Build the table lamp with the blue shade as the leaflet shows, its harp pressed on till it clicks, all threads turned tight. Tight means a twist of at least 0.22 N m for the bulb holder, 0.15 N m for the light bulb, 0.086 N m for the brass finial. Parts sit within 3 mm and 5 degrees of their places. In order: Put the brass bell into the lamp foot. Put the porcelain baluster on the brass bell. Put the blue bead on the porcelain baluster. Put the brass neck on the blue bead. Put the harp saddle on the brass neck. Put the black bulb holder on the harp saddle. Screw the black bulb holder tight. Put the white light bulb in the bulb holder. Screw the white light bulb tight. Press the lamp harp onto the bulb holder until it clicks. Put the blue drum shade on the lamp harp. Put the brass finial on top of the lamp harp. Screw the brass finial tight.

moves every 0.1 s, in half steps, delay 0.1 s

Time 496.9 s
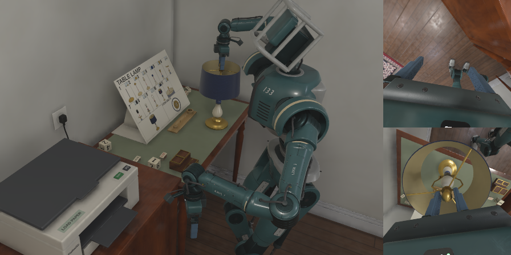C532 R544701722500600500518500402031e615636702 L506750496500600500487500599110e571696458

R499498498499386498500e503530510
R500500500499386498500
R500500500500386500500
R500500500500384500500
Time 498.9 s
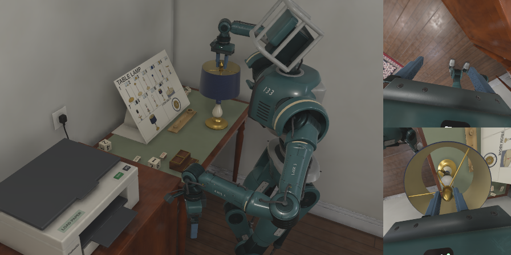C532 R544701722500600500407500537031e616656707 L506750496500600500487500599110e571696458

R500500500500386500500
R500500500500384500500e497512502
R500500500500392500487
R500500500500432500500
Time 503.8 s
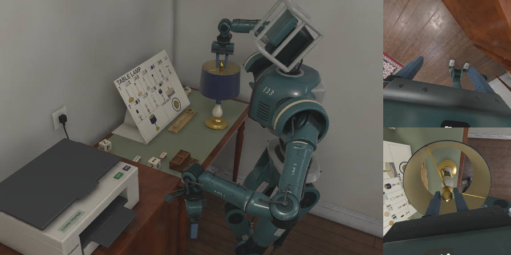C532 R544701722500600500600500501031e617646705 L506750496500600500487500599110e571696458

R500500500500382497500
R500500500500384500500
R500500500500384500500
R500500500500384500500e499522506
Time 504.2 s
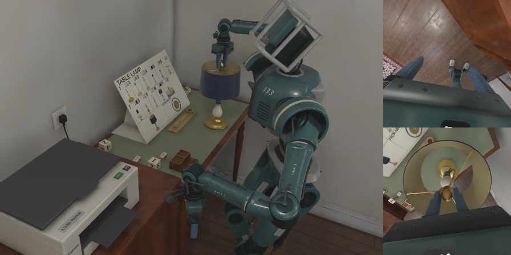C532 R544701722500600500573500568031e617649705 L506750496500600500487500599110e571696458

R500500500500384500500
R500500500499384498500
R500500500502384499500
R500500500500382500500e498518504
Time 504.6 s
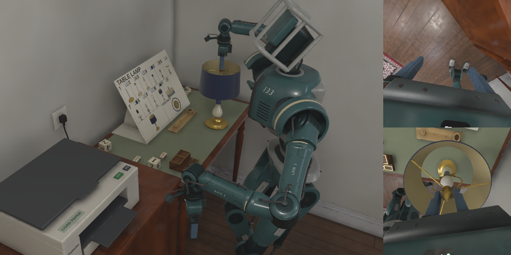C532 R544701722500600500488500599031e617653707 L506750496500600500487500599110e571696458

R500500500500382500500
R500500500500384500500
R500500500502384499500e495514504
R500500500500384497500
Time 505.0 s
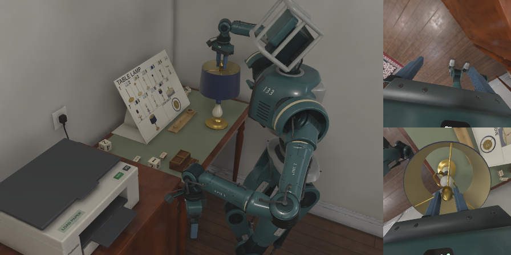C532 R544701722500600500424500565031e617655707 L506750496500600500487500599110e571696458

R500500500499384498500
R500500500500384500500e497514502
R500500500500382500500
R500500500500390500487
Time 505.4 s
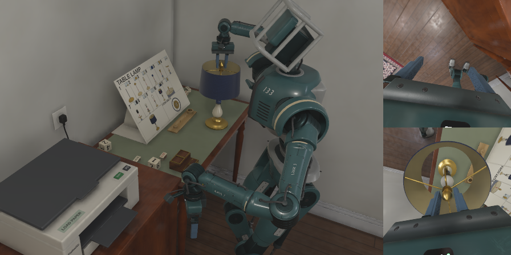C532 R544701722500600500401500487031e616658708 L506750496500600500487500599110e571696458

R500500500500430500500
R500500500500474500500
hold
R500500500500508500500
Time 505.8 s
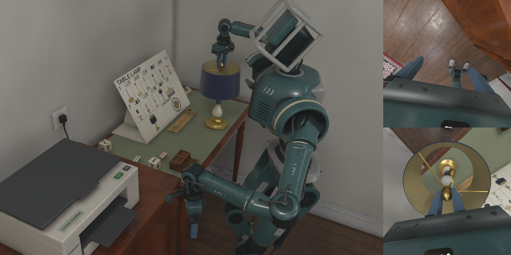C532 R544701722500600500421500439022e616659708 L506750496500600500487500599110e571696458

R500500500500546500495e500500500
R500500500500590500500
R500500500500612500500
R500500500500616500500e502492499
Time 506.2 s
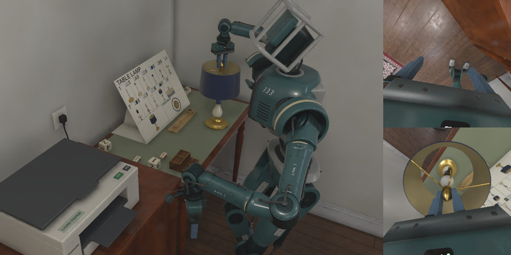C532 R544701722500600500406500467022e616659708 L506750496500600500487500599110e571696458

R500500500500616500500
R500500500500616500500
R500500500501616502500
R500500500501618502500e505490496
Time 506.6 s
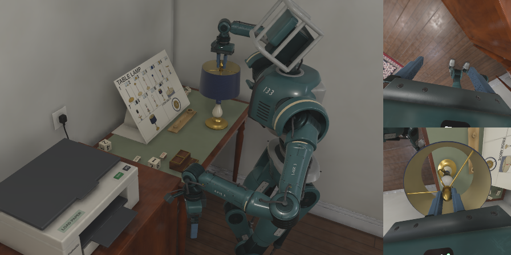C532 R544701722500600500412500548022e616656707 L506750496500600500487500599110e571696458

R500500500500618500500
R500500500500616500500
R500500500501616502500e502488496
R500500500501616502500
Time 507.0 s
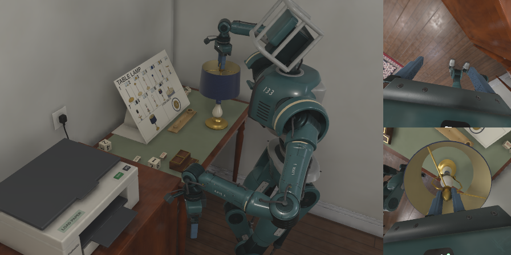C532 R544701722500600500478500597022e616653707 L506750496500600500487500599110e571696458

R500500500500616500500
R500500500500618500500e500484497
R500500500502618499500
R500500500500616500500
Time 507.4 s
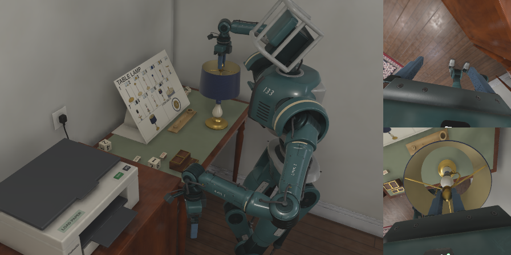C532 R544701722500600500566500575022e617649706 L506750496500600500487500599110e571696458

R500500500500616500500
R500500500502616499500e499484496
R500500500500616500500
R500500500501616502500
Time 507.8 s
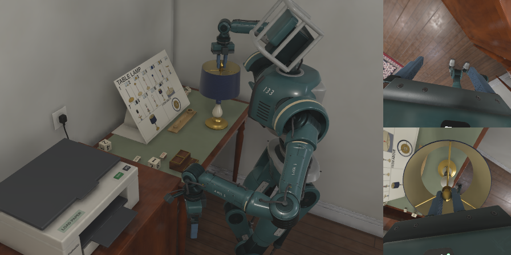C532 R544701722500600500599500511022e616646705 L506750496500600500487500599110e571696458

R500500500500618500500
R500500500500616500500e498478494
R500500500500616500500
R500500500500608500500
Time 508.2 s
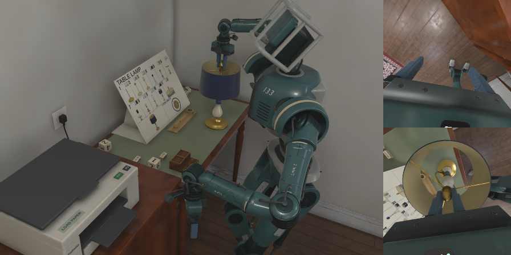C532 R544701722500600500567500426022e616640703 L506750496500600500487500599110e571696458

R500500500502570499500
R500500500502528499500
hold
hold
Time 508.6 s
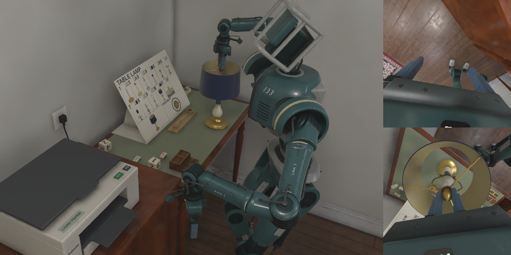C532 R544701722500600500531500405022e615638702 L506750496500600500487500599110e571696458

R500500500500500500510
R500500500500500500509
hold
hold
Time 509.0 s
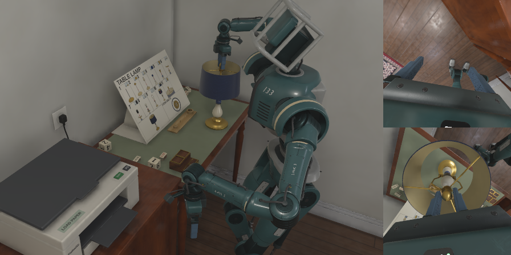C532 R544701722500600500531500405031e615638702 L506750496500600500487500599110e571696458

R500500500500492500500
R500500500500452500500
R500500500500410500500e506526508
R500500500500388500500
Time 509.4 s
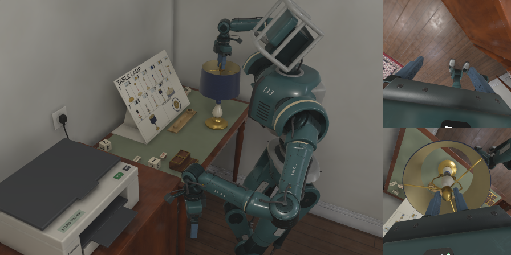C532 R544701722500600500544500410031e615638703 L506750496500600500487500599110e571696458

R500500500500384500500
R500500500500384500500
R500500500499384498500e499526508
R500500500499384498500
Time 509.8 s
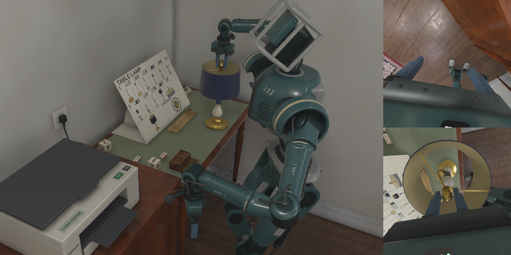C532 R544701722500600500596500470031e617644704 L506750496500600500487500599110e571696458

R500502500500384500500
R500500500500384500500
R500500500500382500500e499522506
R500500500500382500500
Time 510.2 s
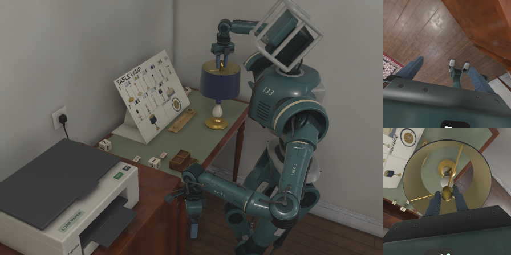C532 R544701722500600500586500551031e617648705 L506750496500600500487500599110e571696458

R500500500500384500500
R500500500500384497500e495518506
R500500500500384497500
R500500500500384500500
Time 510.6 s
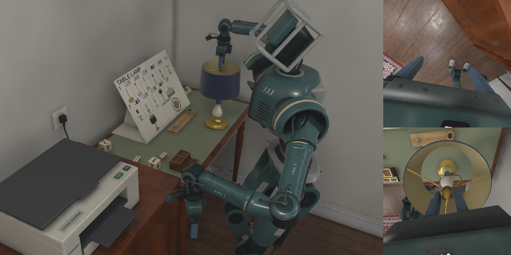C532 R544701722500600500518500598031e617652706 L506750496500600500487500599110e571696458

R500500500500384500500
R500500500500384500500e498518504
R500500500500382500500
R500500500500382500500
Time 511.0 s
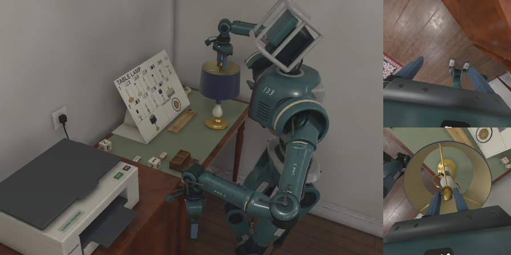C532 R544701722500600500439500579031e616655707 L506750496500600500487500599110e571696458

R500500500499384498500e495512504
R500500500499384498500
R500500500500384500500
R500500500500382500500e501514502
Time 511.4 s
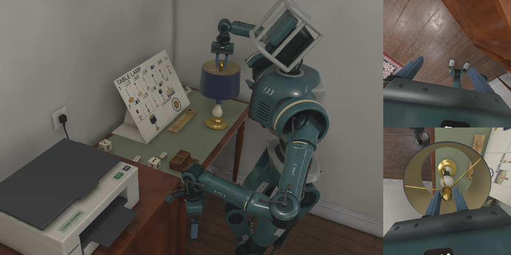C532 R544701722500600499400500507031e616658708 L506750496500600500487500599110e571696458

R500500500500390500487
R500500500500430500500
R500500500
R500500500500496500500
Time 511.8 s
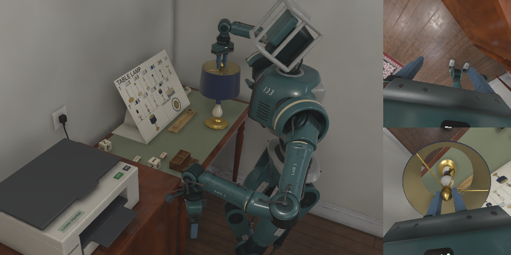C532 R544701722500600500421500438022e616660708 L506750496500600500487500599110e571696458

R500500500500508500500
R500500500500548500495
R500500500500590500500e502494499
R500500500500612500500
